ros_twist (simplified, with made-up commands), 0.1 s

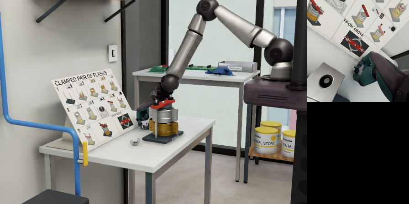R 593 168 14, 0 0 -100, 99 12 0, 6, tips 15 32 123, 16 62 124, 6 44 67, -9 40 60, -21 40 54. Camera -390 1562 482, 55 -81 -20, -83 -56 0

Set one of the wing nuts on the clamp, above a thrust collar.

twist: {linear: {x: -0.003, y: 0.000, z: 0.078}, angular: {x: 0.00, y: 0.01, z: 0.21}}
gripper: {position: 0.000}
thumb: {thumb_x: 0.000, thumb_y: 0.000, thumb_z: 0.000}
index: {index_x: 0.000, index_y: 0.000, index_z: 0.000}
middle: {middle_x: 0.000, middle_y: 0.000, middle_z: -0.009}
ring: {ring_x: 0.000, ring_y: 0.000, ring_z: 0.000}
little: {little_x: -0.004, little_y: 0.010, little_z: -0.013}
